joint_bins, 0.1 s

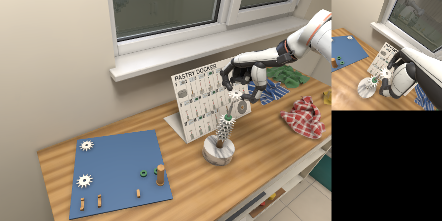R joints 36 21 76 14 81 -85, 641 -247 295, -2 11 -99, 95 33 2, 23, tips 24 36 154, 24 97 156, 9 63 90, -14 60 80, -31 59 72. Torso joints 453. Base. Camera 165 193 725, 71 -28 -65, -33 -94 4

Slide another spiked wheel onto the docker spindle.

129 129 127 128 129 126 14 128 128 128 128 128 128 128 128 128 128 128 128 128 128 128 128 128 128 128
